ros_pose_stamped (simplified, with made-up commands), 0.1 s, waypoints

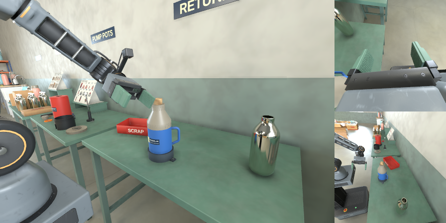R 331 -164 320, -9 -89 -45, -97 -3 24, 94. Camera 21 -468 399, 80 54 -26, 55 -84 -4
pose: {position: {x: 0.3312, y: -0.1640, z: 0.3199}, orientation: {x: 0.655, y: -0.547, z: 0.294, w: 0.431}}
gripper: {position: 0.0940}

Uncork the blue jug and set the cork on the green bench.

pose: {position: {x: 0.3731, y: -0.1367, z: 0.3299}, orientation: {x: 0.715, y: -0.491, z: 0.337, w: 0.366}}
